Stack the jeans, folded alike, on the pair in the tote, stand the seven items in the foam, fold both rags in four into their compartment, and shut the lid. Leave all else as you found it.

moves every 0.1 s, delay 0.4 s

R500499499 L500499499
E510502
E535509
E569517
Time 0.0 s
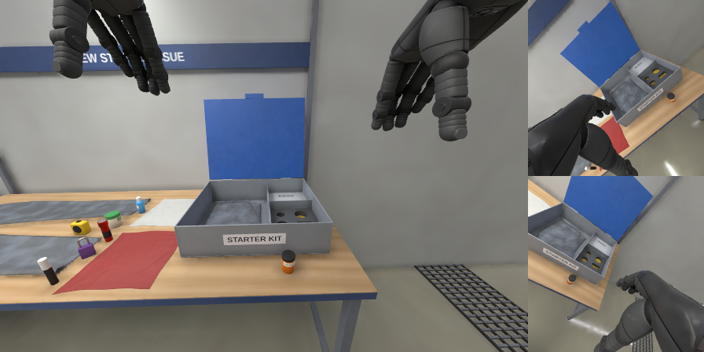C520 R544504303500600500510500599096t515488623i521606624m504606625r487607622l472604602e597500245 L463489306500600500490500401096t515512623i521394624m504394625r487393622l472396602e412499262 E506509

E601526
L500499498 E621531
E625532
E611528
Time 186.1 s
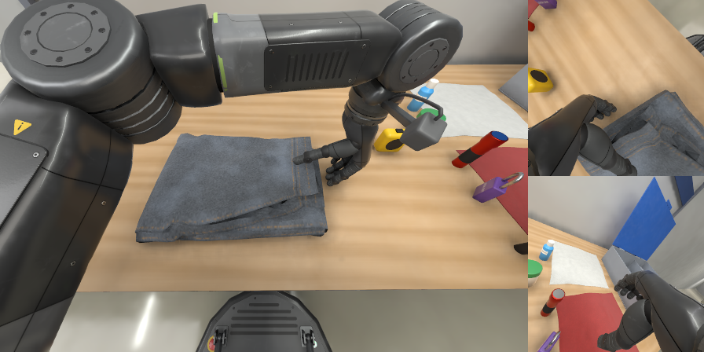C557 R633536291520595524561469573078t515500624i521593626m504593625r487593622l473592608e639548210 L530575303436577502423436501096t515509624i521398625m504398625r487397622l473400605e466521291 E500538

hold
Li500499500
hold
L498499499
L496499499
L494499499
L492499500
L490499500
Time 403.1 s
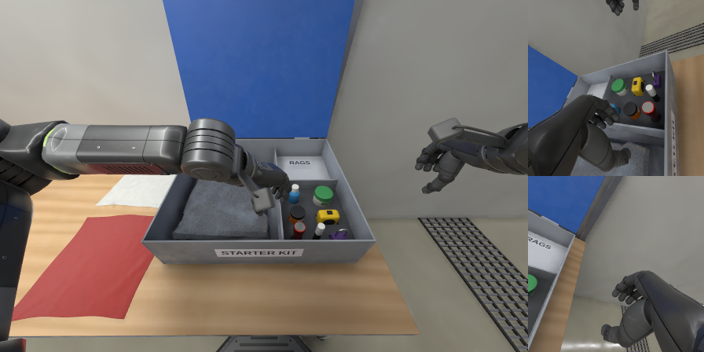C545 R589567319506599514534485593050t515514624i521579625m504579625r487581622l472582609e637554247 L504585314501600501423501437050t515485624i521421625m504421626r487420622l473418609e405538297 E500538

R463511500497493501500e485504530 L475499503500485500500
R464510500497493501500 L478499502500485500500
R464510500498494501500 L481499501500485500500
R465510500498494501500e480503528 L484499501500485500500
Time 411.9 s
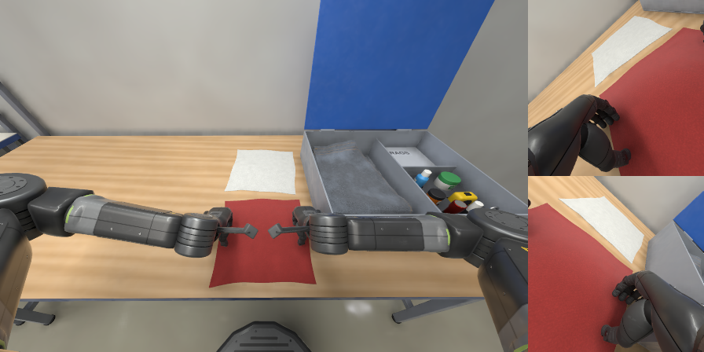C545 R529628320500600502498498600052t515513624i521580625m504580625r487581622l472583609e609577286 L473627318499600501501501400051t515486624i521420625m504420626r488419622l473418609e396559292 E500538

L500502499m500499500
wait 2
R500503499t501505500i500497500m500499500r500495500l500495500 Lt500495500i500502500m500501500r500505500l500504500
Rt501516498i500492499m500496499r500494500l500494500 Lt501484498i500508499m500504499r500506500l500506500
R500502499t502527495i499486498m500493499 Lt502473495i500513499m500507499
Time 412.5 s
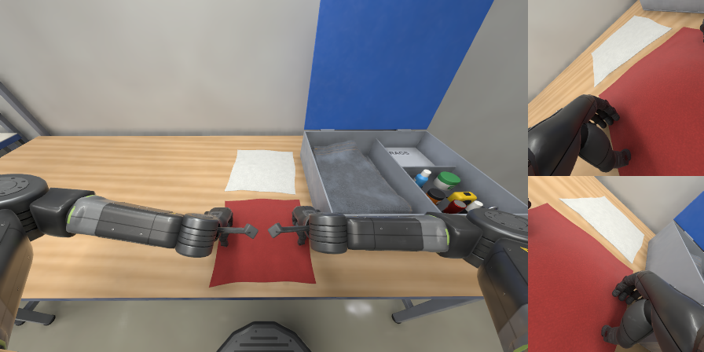C544 R529628320500600502498498600052t515513624i521580625m504580625r487581622l472583609e609577287 L473628319499600501501501400052t515486624i521420625m504420625r488419622l473418609e397560293 E500538

Rt502527495i499487498m500492499r500496499l500496500 Lt502473494i500513498m500509499r500504500l500504500
R501502500i500490498m500492499r500494499l500494500 Lt501484496i500510498m500508499r500505500l500505500
Rt500503500i500495500m500493500r500492500l500492500 Lt500498500i500506499m500507500r500508500l500508500
R500502498t500496502r500492500l500492500 Lt499506503i500501501r500507500l500508500
R500502498t499492503i500500501m500498501r500494500l500494500 L500501498t499508503m500502501r500506499
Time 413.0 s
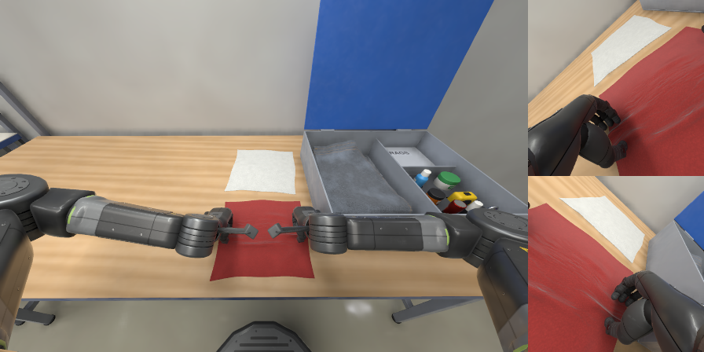C544 R529628320500600501498499600034t515526623i521572625m504577624r487575622l472577609e609577287 L473628319499600501501501400034t515474623i521427624m504423624r488425622l473423609e397560293 E500538

Rt499493503m500499501r500495500l500495500 Lt499507503i500498501r500504499l500504500
Rt499493502i500501501 L500502499t500505502i500498501r499503500l500503500
Rt499493502i500502501 Lt500504502
R501504498t499493502r500499500l500499500 Lt500504501m500501501r500502500
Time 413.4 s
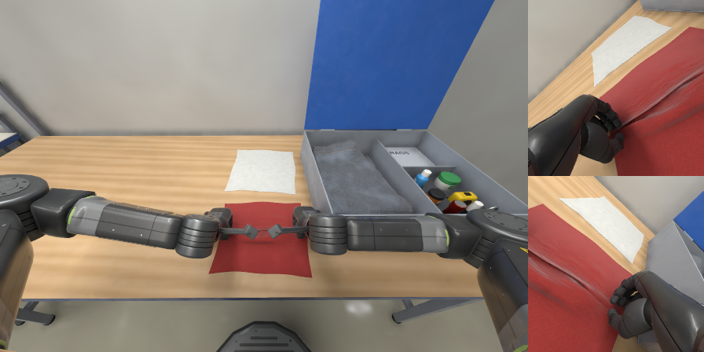C544 R529628320500600502498498600011t516539621i520563624m504567624r487566622l472568609e609577286 L473628319499600502501502400013t516462621i521436624m504433624r488433622l473432609e397560292 E500538

Rt499493502 Lt500505501i500497501m500500501r500501500
R501503498t499490503i500505501m500503501r500505500l500505500 Lt500509501i500494501m500497501r500495500l499495500
Rt499486503i500509501m500506501r500510500l500510500 L499502499t500512502i500492501m500494501r500490500l499490500
Rt499485503i500509501m500507501r500511500l500511500 Lt500512502i500491501m500493501r500489500l500490500
Rt499483502i501508500m500506500 L499502499t500511502i500492501m500493501l500493500
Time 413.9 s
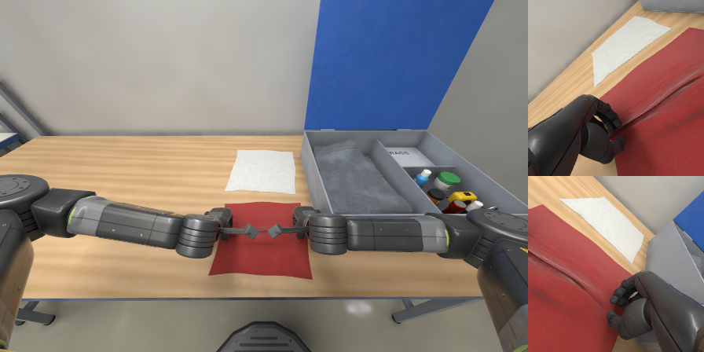C544 R529628320500600502498498600014t516536622i520564624m504567624r487562622l472565609e609577287 L473628319499600502501502400017t515466623i521436624m504433624r487437622l473435609e397560293 E500538

Rt500482502i501507500m500505500 L500502498t500511501i500494500
R500503498t500482502i500503500m500502500 L500502498t500511501m500496500
Rt500483501i500499500 Lt500511500i501497500
Rt500496501i499500500r500497500l500497500 Lt500498500i500501500m500501500r500504500l500504500
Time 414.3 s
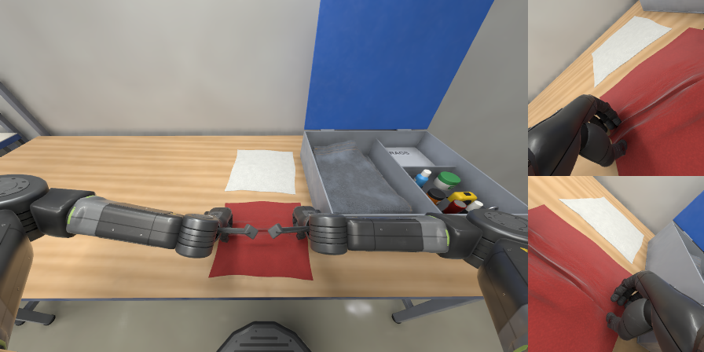C544 R529628320500600502498498600022t515533623i520569625m504571625r487571622l472573609e609577287 L473628319500600502501502400029t515473624i521430625m504429625r487429622l472427610e396560292 E500538

R501503498t501512498i500495499m500498499 L499501498t501483497i500509499m500505499r500505500l500505500
Rt500501501i500498500m500498500r500499500l500499500 Lt503466490i499518497m500510498
Rt501509499i500495500m500497500r500497500l501498500 Lt506455479i499524493m500513496
Rt502522494i500487498m500493499r500497500l501497500 L500501500t504471486i500517494m500510497r500503500l500503500
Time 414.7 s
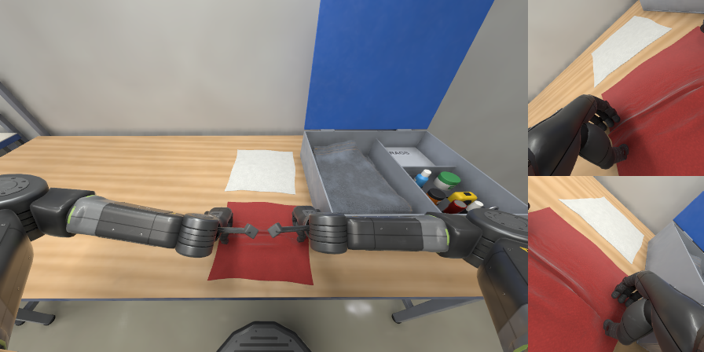C544 R529627320500600502498498600040t515521624i521575625m504575625r487574622l472576609e609577287 L473628319500600502501502400041t515480624i521424625m504424625r487426622l472424610e397560292 E500538

R501502499t500502500i500499500m500499500r500499500l500499500 Lt501492498i500508498m500506500r500505500l500505500
Rt499492502i500503501r500503500l500502500 L500501500t499503504i500506499m500501501r500506500l500506500
R500501499i500508502r500503500 Lt499509506i500502501m500500502r500505500l500505500
R500502499t499486502i500506501m500502501 L500502499t499511506i500500501r500505500l500505500
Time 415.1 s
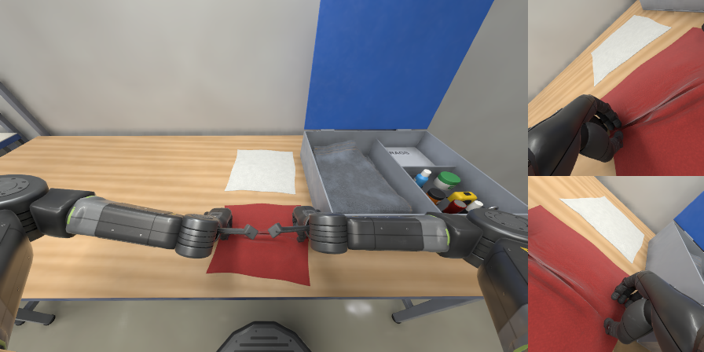C544 R529627320500600502498498600033t515524624i521572625m504573625r487572622l472573609e609577287 L473628319499600501501501400009t516457619i520436624m504432624r487430622l472428610e396560292 E500538

Rt499488502i500502500 Lt499512505i500498501r500504500
Rt500494501i500498499m500498500r500498500l500498500 Lt499510504m500498501r500502500
Rt500502500i500495499m500499499r500495500l500495500 Lt500511503i500494502m500496502r500497500l500497500
Rt501512498i500491498m500497499r500494500l500494500 Lt500515503i500491502m500493502r500492500l500492500
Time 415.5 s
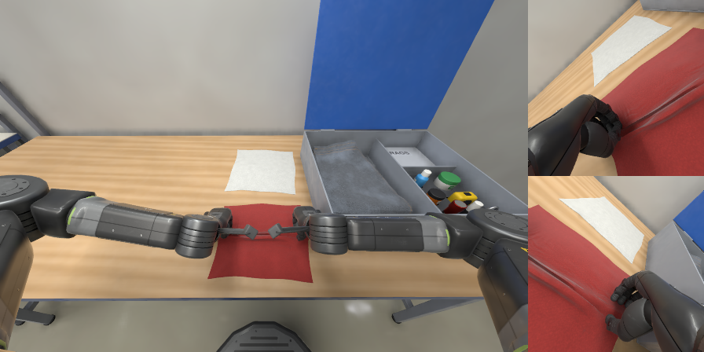C544 R529628320500600502498498600027t515529623i521570626m504572625r487572622l473573609e609577286 L473628319500600502501502400000t517448617i521440623m504438623r487436622l472434610e396560292 E500538

Rt502520495i500488498m500496499l500496500 Lt500516503i500490502m500492502r500491500l500491500
Rt502521494i500490498m500495499 Lt499515502i500491502m500492502
R500499501t500488503i500506502m500500501r500504500l500504500 L500500500500500500500t499514501i501493501m500494501
Rm500502502r500504500l500504500 Lt500513501i501494501m500495501
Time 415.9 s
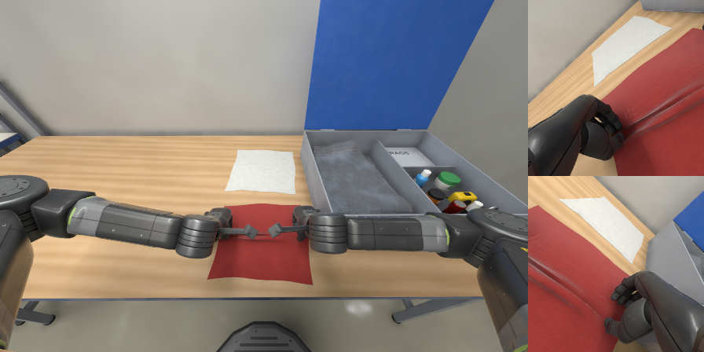C544 R529628320500600502498498600031t515525624i521571625m504571625r487571622l473573609e609577287 L473628319500600502501502400005t515460622i521441623m504439623r487440622l472438610e397560292 E500538

Ri500511502m500504502 Lt500511501
R500500498t499489501m500502500 Lt500509501
Rt499492501i500501500 Li500499500
Rt499493501i500499500 Lt500500501i499503499m500500499r500503500l500503500
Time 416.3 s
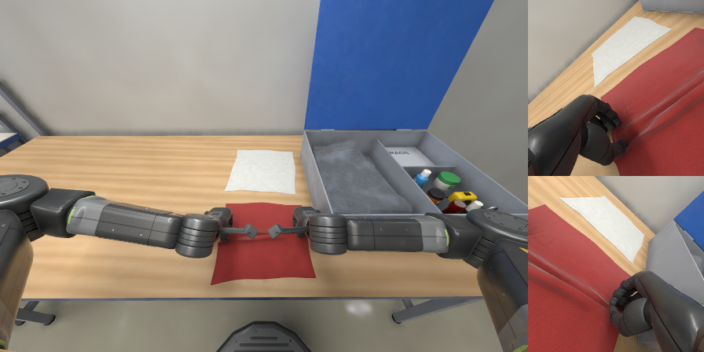C544 R529628320500600502498498600006t516542620i521560624m504567624r487567622l472569609e609577287 L473628319500600502501502400026t515472624i521432625m504431625r487430622l473428610e396560292 E500538

Rm500499500 Lt501487498i499508498m500504499r500505500l500505500
Lt502477494i499513497m500506498
Lt503471490i500515496m500508498
Lt502483495i500509498r500502500l500502500
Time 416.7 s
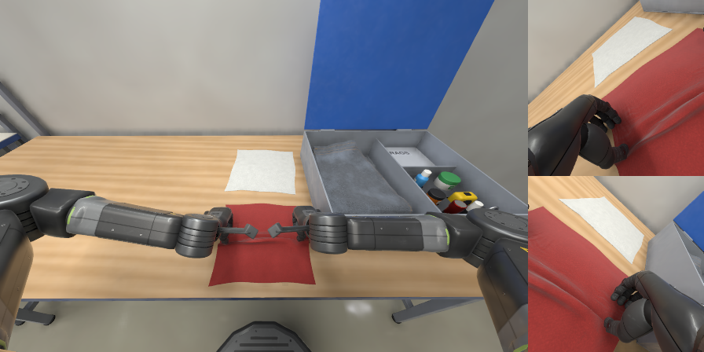C545 R529627320500600502498498600030t515525624i521571626m504570625r487570622l472572609e609577287 L473628319500600502501502400036t515479624i522428626m504429626r487430622l473428610e396560292 E500538

Lt500498500i500502500m500503500r500503500l500503500
Lt499506503i500500501m500501501r500504500l500504500
Rt500498500 Lt499507503i500500501r500504500l500504500
Lt499508503i500498501m500500501r500503500
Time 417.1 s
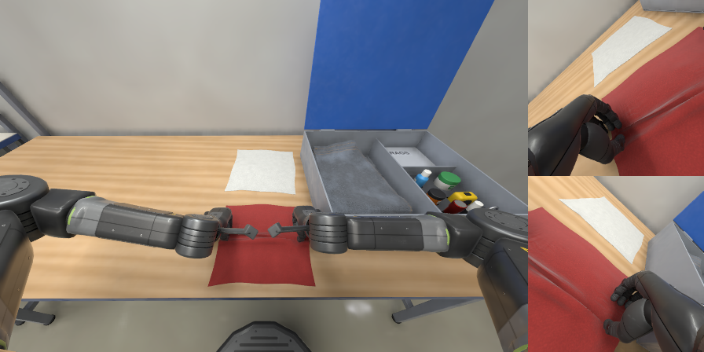C545 R529627320500600502498498600032t515523625i521570626m504569625r487570622l472572609e609577287 L473628319500600502501502400007t516459619i520440623m504434624r487435622l473433610e396560292 E500538

Lt499506503i500498501r500502500l500502500
Rt500498500 Lt500505502r500502500l500502500
Lt500504501i500498501m500500501
Rt500499500 Lt500503501i500499501r500502500l500502500
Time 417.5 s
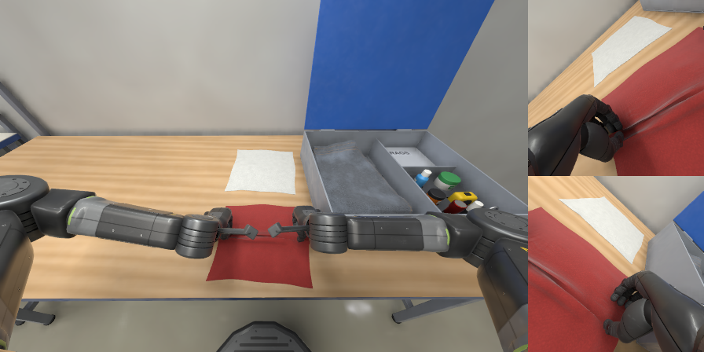C545 R529627320500600502498498600032t515523625i521570626m504569625r487570622l472572609e609577287 L473628319500600502501502400006t516460621i521441624m504437624r487439622l473437610e396560292 E500538

Lt500503501
Rt500499501
hold
R500499499 L500499499t500502501i500498500r500498500l500498500
R500498499 L500497499t500503501i500497500m500499500r500495500l500495500
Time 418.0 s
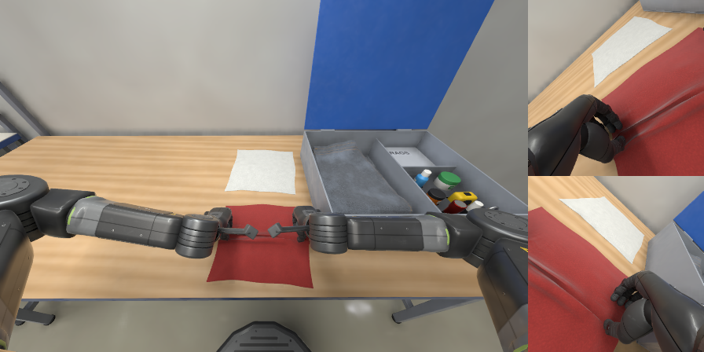C545 R529627320500600502498498600031t515523624i521570626m504569625r487570622l472572609e609577287 L473628319500600502501502400012t515465623i521439625m504437625r487442622l473440610e396560292 E500538

R500497499t500499500 L500496499t500504500i500497500m500498500r500493500l500493500
R500496499 L500495499t500503500
R500495498t500501500 L500495499
Rt500499500i500502500m500503500r500503500l500503500 L500495499t500503500i500497500m500497500r500496500l500496500
R500497498t500493500i500508500m500508500r500508500l500508500 L500497499t500509500i500491500m500492500r500491500l500491500
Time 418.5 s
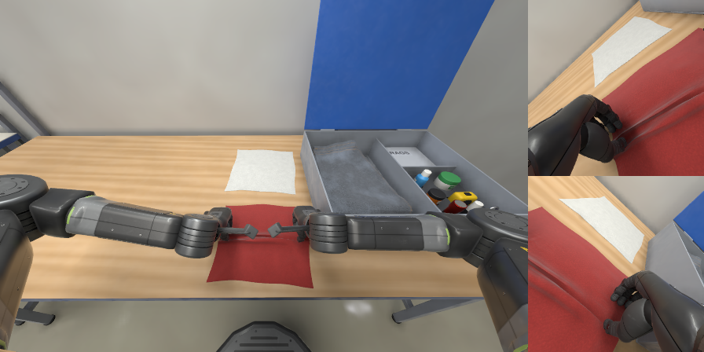C545 R529627320500600501498499600031t515523625i521570626m504569625r487570622l472572609e609577286 L473627319500600502501502400016t515468624i521437625m504437625r487440622l473437610e396560292 E500538

R500497498501501500500t500487500i500513500m500513500r500513500l500513500 L500497498t500514500i500486500m500487500r500488500l500487500
R500496498t500483500i500517500m500517500r500515500l501513500 Lt500517500i500483500m500484500r500484500l500485500
R500497497t500483500i500516500m500517500r500517500l501513498 L500497498t500518500i500482500m500482500r500482500l500483499
R500498496 L500498498501501500500t500517500i500484500m500484500r500483500l500485497
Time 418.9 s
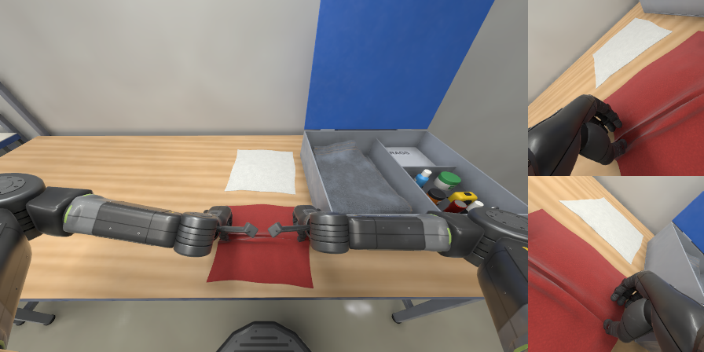C545 R529626319500600502498498600033t515523625i521571626m504571625r487571622l472573609e609577287 L473626319500600502501502400022t515472624i521435625m504434625r487434622l473432610e396559292 E500538

R500498495l500505499 L501498497
R500498495500501500500 L501498497
R500498495 L501498497
R500498495i500501500l499502500 L500498497
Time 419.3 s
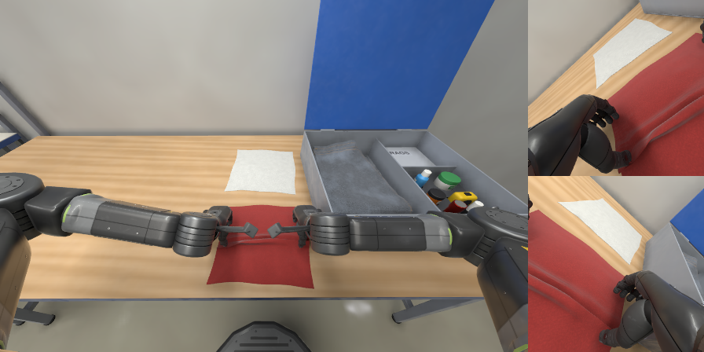C545 R529625318500600503499497600071t515504625i521590626m504590625r487590622l473590609e609576287 L473625318500600502501502400062t515491624i521414625m504414625r487414622l473412609e396559292 E500538

R500498495501500500500 L500499497500501500500
R500499496
R500500496500501500500l500501500 L500499498
R500500496 L500500498500501500500
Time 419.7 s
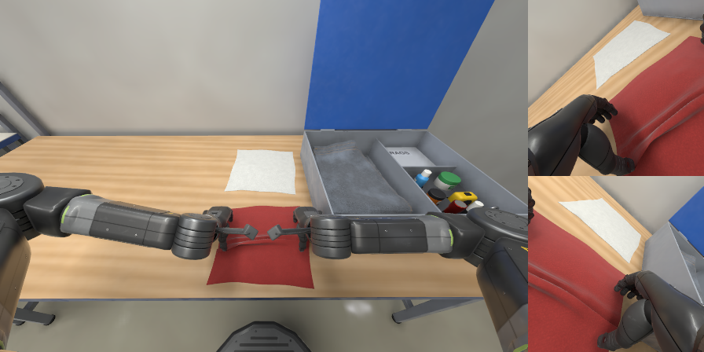C545 R529625317500600503500497600078t515500625i521593626m504593625r487594622l473593608e609577287 L473624318500600503500503400078t515500624i521407625m504407625r487406622l473405607e396559292 E500538

R500500495500501500500 L500500497
R500501495 L500501497
R500501496500501500500
R500500497 L500500498500501500500
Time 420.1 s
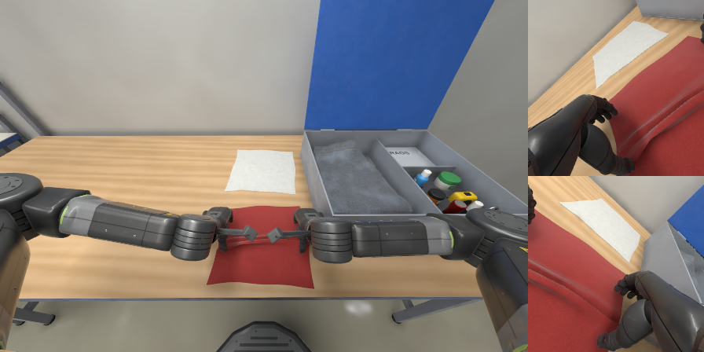C545 R529624316500600503501497600078t515500625i521593626m504593625r487594622l472594607e608577287 L473624317500600503499503400078t515500624i521407625m504407625r487406622l473405607e396559292 E500538

hold
hold
hold
R500500500 L500500497
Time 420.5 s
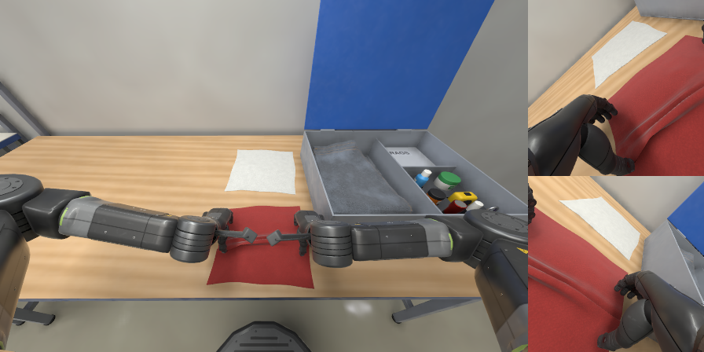C545 R529625314500600503502497600078t515500625i521593626m504593625r487594622l472595607e608578287 L473625316500600503498503400078t515500624i521407625m504407625r487406622l473405607e396559292 E500538

L500500495
R500501500 L500501494501500499500
R500500500 L500500494
R500500500 L500500496
hold
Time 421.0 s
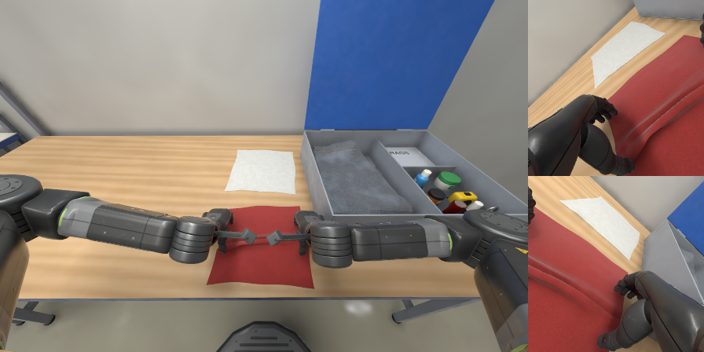C545 R529625314500600503502497600078t515500625i521593626m504593625r487594622l472595607e608578287 L473625316500600503498503400078t515500624i521407625m504407625r487406622l473405607e395559291 E500538

hold
hold
hold
R500501499 L500501499
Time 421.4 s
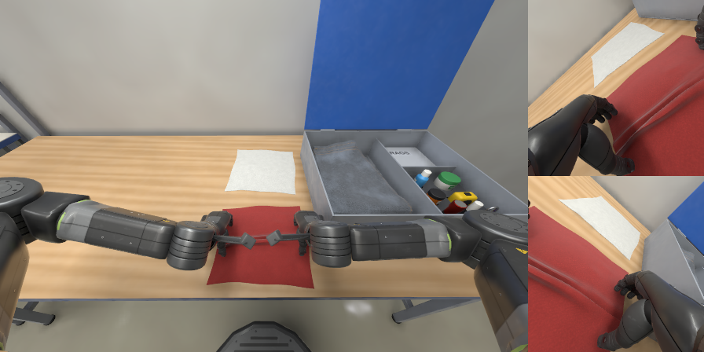C545 R529626315500600503502497600078t515500625i521593626m504593625r487594622l472595607e608578287 L473626314501600504498504400078t515500624i521407625m504407625r487406622l473405607e395560291 E500538

R500503499 L500502499
R500504499 L500503499
R500503499 L500503499
R500503499 L500503499
R500503499 L500502500
R500504499 L500502500
Rt501501499
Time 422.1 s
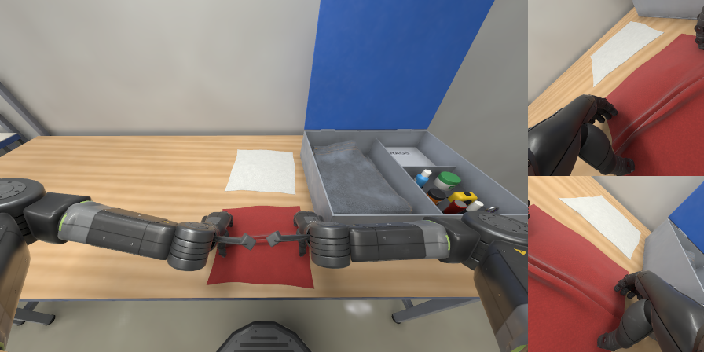C545 R529627315500600503502497600078t515500625i521593626m504593625r487594622l472595607e608579286 L473627314501600504498504400078t515500624i521407625m504407625r487406622l473405607e395561291 E500538

L500502499
Lt500498501
Rt502501500 Lt501498501
hold
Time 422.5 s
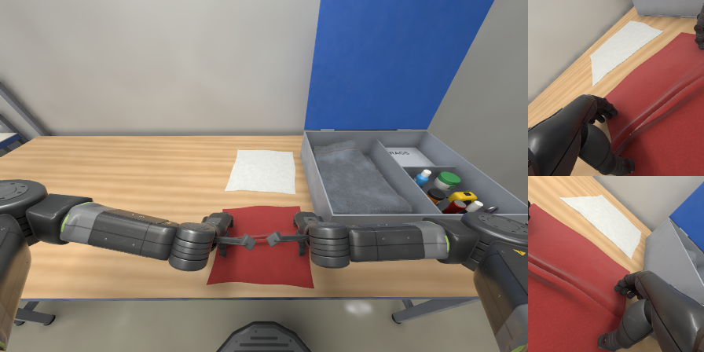C544 R529628315500600503502497600079t514500625i521593626m504593625r487594622l472595607e608579286 L473628315501600504498504400079t515501624i521407625m504407625r487406622l473405607e395562291 E500538

Rt502501501
hold
Rt502505501m500498500r500499500l500501500 Li500502500m500502500r500501500l500506502
Rt501510500i500494499m500493500r500493500l500496502 Lt501493500i500508500m500507500r500506500l500514502
R500502499t501513500i500490500m500488500r500489500l500490502 Lt501489500i500513500m500512500r500511500l500517502
Rt501513500i500489500m500488500r500489500l500489502 Lt501489500i500513500m500512500r500511500l500513500
Rt501513500i500488500m500488500r500488500l500489501 Lt501488500i500512500m500512500r500511500l500505500
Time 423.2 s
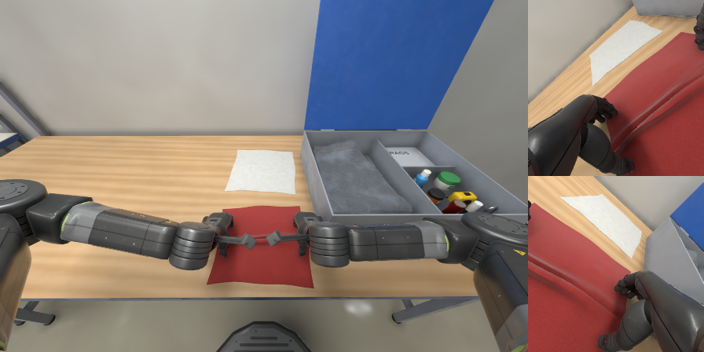C544 R529628315500600502502498600079t514500624i521593626m504594625r487594622l472595607e608579286 L473628314501600503498503400078t514500625i521407625m504407625r487406622l473405607e395562291 E500538

R501503501t501512500i500489500m500489500r500488500l500489500 Lt501488500i500505500m500510500r500512500l500503500
Rt501512500i500495500m500495500r500495500l500495500 Lt501488500i500505500m500505500r500505500
Rt501511500i500495500m500496500r500495500l500496500 Lt501487500i500504500m500504500r500505500
Rt502515499i500492499m500496499r500494500l500494500 Lt501495500i500502500m500501500r500504500l500503500
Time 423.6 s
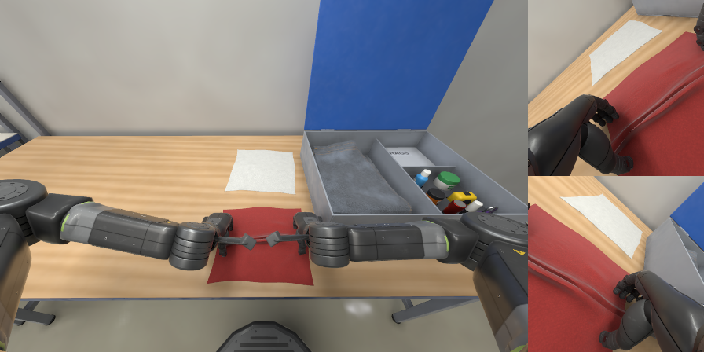C544 R529628315500600502502498600062t514507624i521584626m504583625r487584622l472586609e608579287 L473628314501600503498503400063t514496624i521419625m504418625r487416622l473422609e395562292 E500538

Rt503533491i500481495m500490497r500493500l500493500 Lt502475496i500512498m500508498r500507500l500505500
Rt506547480i499473491m500484495r500493500l500492500 L499502501t504457487i500522494m500513496r500507500l500506500
Rt500494502i500506501m500502501r500499500l501500500 Lt506451480i499526491m500516495r500506500l500506500
R500498499500500500500t498476507i500515504m500508503r500505500l501504500 L501498500500500500500t504466483i499521492m501515496r500508500l499508500
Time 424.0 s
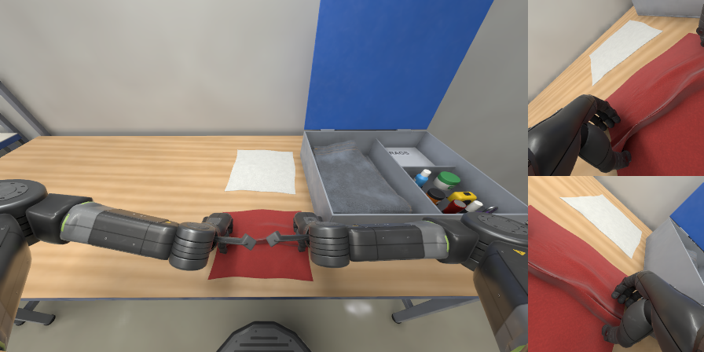C544 R529628315500600502502498600045t514514624i521575626m504574625r487575622l472577609e608579287 L474628314501600503498503400048t514489624i521426625m504426625r487425622l473425609e395562292 E500538

Rt498470508i501517504m500512504 Lt503478488i499518493m501511498r500509500l499509500
Rt499483503i501512502m500508502l500503500 Li500520493m500509499r500508499l500508500
R500501499t500489501i500502500m500501500 L500499499t504477487i501522492m500510498r500507499l500507500
Ri500497499 Lt505475485i502524490m500511496r500506500l500506500
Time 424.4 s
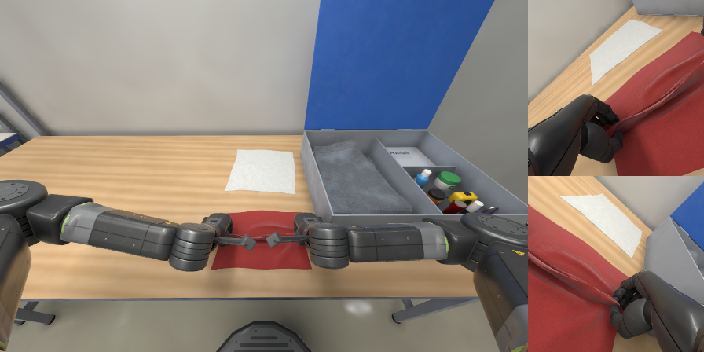C545 R529628315500600503502497600001t516544618i520559622m504562622r487567622l472569609e608580286 L473628314501600503498503400000t517455617i521442622m504439622r487433622l473431609e395562291 E500538

Lt504478489i502522492m501510497r500506500l500506500
Rm500499500 Lt504477488i502523491m501510497r500505500l500505500
Rt500497501 Lt503480490i501521492r500504500l500504500
Lt502482492i499520492m501509497r500504500l500504500
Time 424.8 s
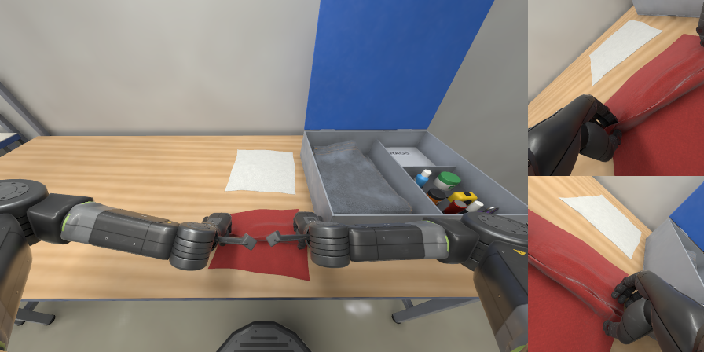C544 R529627315500600503502497600039t515521625i521576626m504574626r487573622l473574609e608579286 L474628314501600503498503400000t516454618i518442623m504445622r487442622l472440609e395562291 E500538

Rt500498501 Lt501488496i500517494m500507498
Rt500499500 Lt500495499i504513496m500504499
Lt499499500i503511497m500503499l500501500
Rt501500500 Lt497501501i500510498r500501500
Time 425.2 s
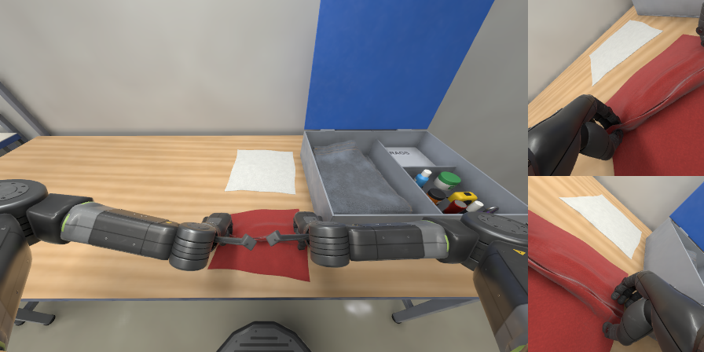C545 R529627315500600502502498600039t515518625i521572625m504572626r487573622l473574609e608579286 L474628314501600503498503400000t517455619i520443625m504448624r487450622l472448609e395562291 E500538

Lt497502501i499508498m500502500
Rt501501500 Lt497502501i499506498m500501500
Lt498501501
Rt501501500 Lt498501501
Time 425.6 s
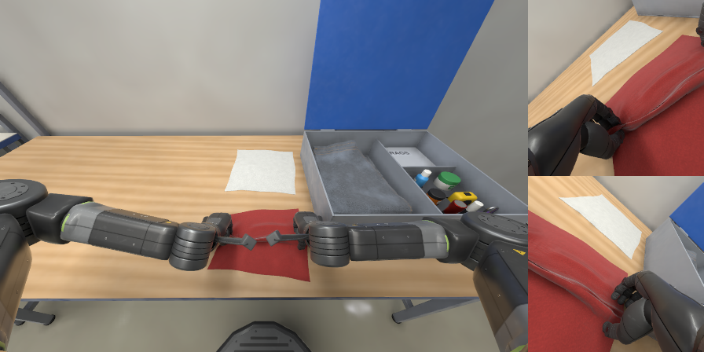C544 R529627315500600502502498600038t515519625i521572625m504572626r487573622l473574609e608579286 L474628314501600503498503400000t519457621i521444626m504450624r487452622l472450609e395562291 E500538

Rt501502500 Li500503499
Lt499500500
Rt501502500 Lm500501500
Rt501505500i500498501m500496500r500495500l500497500 Lt499501500
Rt500506500i500496501m500494500r500494500l500496500
Rt500506500i500496500r500494500l500496500 Li500502500
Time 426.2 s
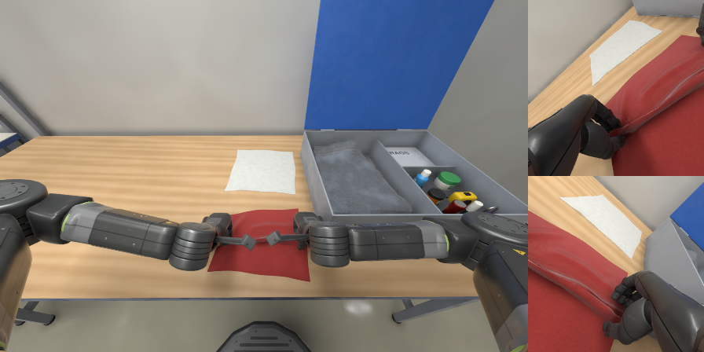C544 R529627315500600502502498600037t515520625i521572625m504572626r487573622l473574609e608579286 L474628314501600503498503400000t516463624i521448625m504451625r487453622l472451609e395562291 E500538

R501503500t500506500i500493500m500494500r500494500l500495500
Rt500506500i500493500m500494500r500494500l500495500
Rt501506500m500494500r500494500l500495500
Rt500507500i500493500m500494500r500494500l500495500
Rt500507500i500493500m500494500r500494500l500494500
